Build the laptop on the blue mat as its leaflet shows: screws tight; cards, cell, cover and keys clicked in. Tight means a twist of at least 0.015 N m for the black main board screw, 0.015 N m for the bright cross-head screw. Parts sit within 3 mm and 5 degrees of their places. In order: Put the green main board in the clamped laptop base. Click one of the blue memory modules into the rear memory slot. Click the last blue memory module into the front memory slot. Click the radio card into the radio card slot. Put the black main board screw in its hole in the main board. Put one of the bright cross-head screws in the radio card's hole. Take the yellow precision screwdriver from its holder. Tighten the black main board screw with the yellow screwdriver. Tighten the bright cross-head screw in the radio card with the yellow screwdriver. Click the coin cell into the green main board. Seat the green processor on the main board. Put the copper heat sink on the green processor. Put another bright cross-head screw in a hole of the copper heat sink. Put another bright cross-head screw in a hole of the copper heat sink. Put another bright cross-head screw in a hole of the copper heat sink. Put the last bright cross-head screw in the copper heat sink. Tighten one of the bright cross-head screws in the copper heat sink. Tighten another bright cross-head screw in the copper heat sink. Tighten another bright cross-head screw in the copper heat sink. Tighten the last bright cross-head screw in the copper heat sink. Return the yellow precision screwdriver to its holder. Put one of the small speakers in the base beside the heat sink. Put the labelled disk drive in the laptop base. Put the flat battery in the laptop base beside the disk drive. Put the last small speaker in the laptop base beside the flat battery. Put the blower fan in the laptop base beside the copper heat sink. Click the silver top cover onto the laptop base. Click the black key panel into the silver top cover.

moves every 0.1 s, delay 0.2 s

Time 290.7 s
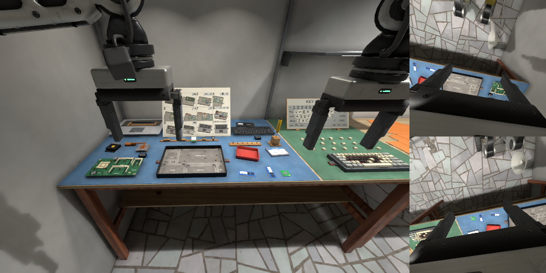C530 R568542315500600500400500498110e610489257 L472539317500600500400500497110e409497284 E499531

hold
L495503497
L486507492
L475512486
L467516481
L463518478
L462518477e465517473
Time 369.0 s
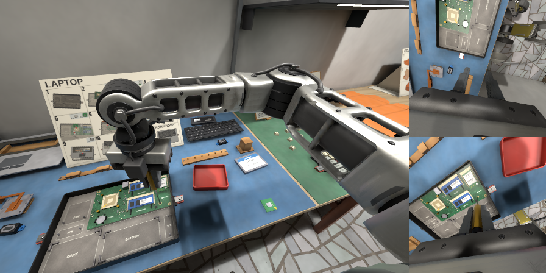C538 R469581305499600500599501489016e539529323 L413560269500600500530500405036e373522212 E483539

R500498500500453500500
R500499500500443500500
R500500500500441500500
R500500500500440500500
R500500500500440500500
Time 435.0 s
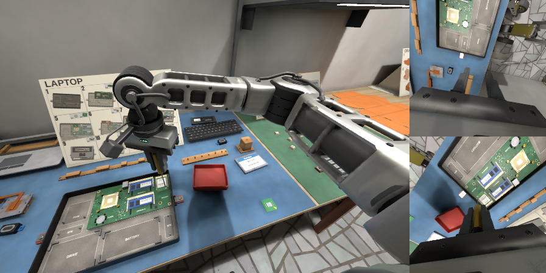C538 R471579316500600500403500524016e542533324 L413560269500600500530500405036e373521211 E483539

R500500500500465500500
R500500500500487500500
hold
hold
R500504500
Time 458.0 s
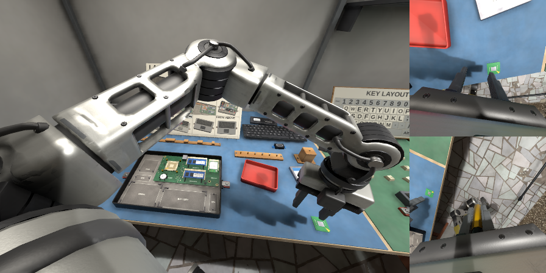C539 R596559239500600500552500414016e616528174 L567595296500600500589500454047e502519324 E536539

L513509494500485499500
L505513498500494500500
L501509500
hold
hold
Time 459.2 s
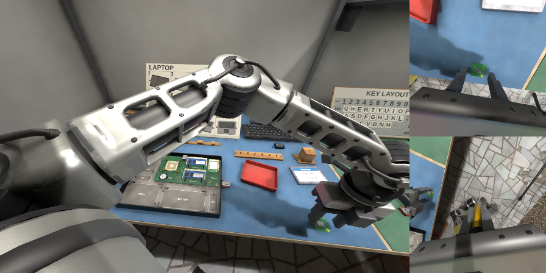C539 R596559239500600500552500414016e616528174 L575602292500600500599500483047e511524316 E536539

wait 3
L500500500500500500460
L500500500500500500460
L500500500500500500460
hold
hold
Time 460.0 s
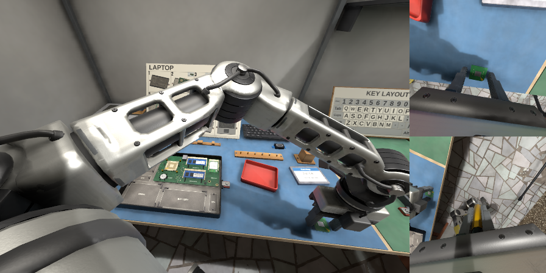C539 R596559239500600500552500414016e616528174 L575605292500600500599500483047e512526316 E536539

L499500500500500500490
L499494500500501500490
L499481501500501500490
L489475505500505500500
L473479512500513500500e476479519
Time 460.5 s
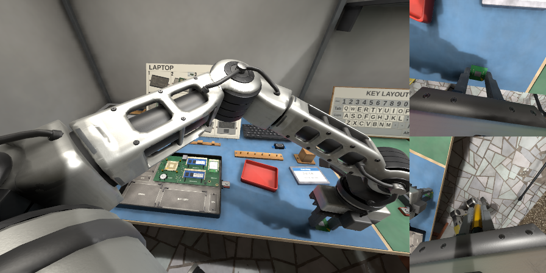C539 R596559239500600500552500414016e616528174 L575604292500600500598500482034e511526316 E536539

L460486518500518500500
L453494521500520500500
L451499522500520500500
L450500522500520501500
L450500523500520501500
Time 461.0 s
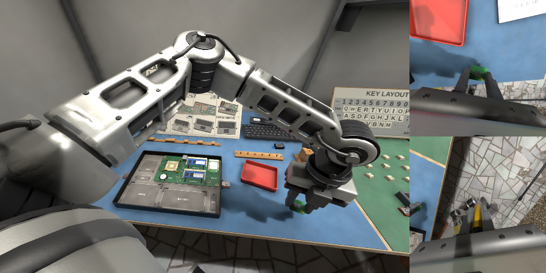C539 R596559239500600500552500414016e616528174 L557595300501600500590499456034e497517327 E536539

L450500523500520501500
L451500522500520501500
L451500522500520501500
L451500522500520500500e446499504
L451500522500520500500
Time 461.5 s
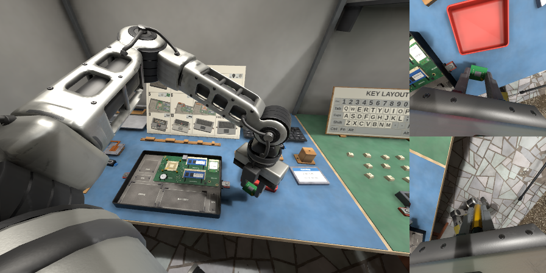C539 R596559239500600500552500414016e616528174 L530595312501600500567500426034e470515337 E536539

L451500522500520501500
L451500522500520501500
L451500522500520501500
L451500522500520501500
L451500522500520500500
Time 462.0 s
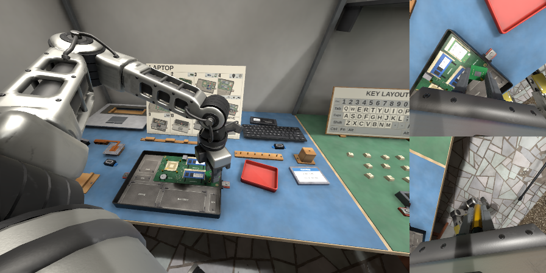C539 R596560239500600500552500414016e616528174 L506595323501600500538500408034e438517336 E536539

L451500522500520500500
L454500520500519501500
L460500519501517501500
L470503514501512501500
L483509508500507501500
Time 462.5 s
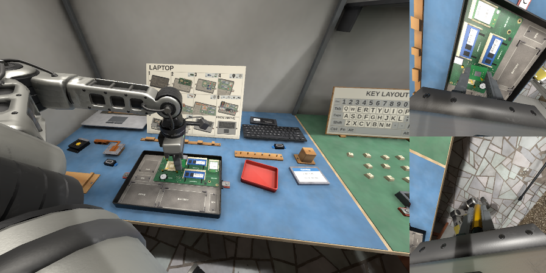C539 R596559239500600500552500414016e616528174 L477595335501600499499499400034e409527323 E536539

L494510504
hold
hold
hold
L500505500
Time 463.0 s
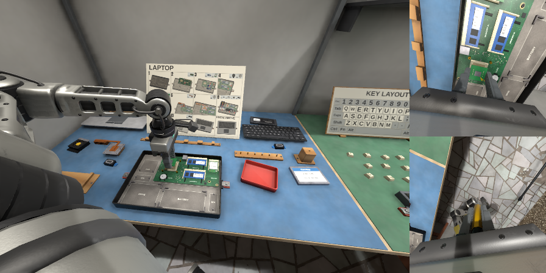C539 R596559239500600500552500414016e616528174 L471598339500600499490499401034e403531317 E536539

L499510500
L500511500500499499500
L500508500
L500505500
hold
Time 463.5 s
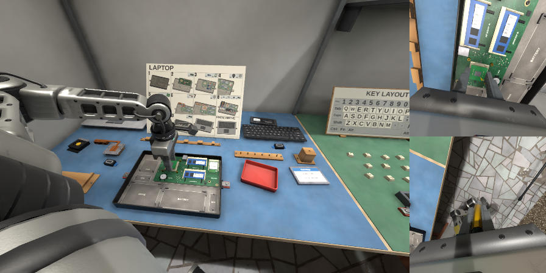C539 R596559239500600500552500414016e616528174 L471602339500600499491499400034e403531318 E536539

hold
L500500500500500500500
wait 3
L500500500500500500510
L500500500500500500507
hold
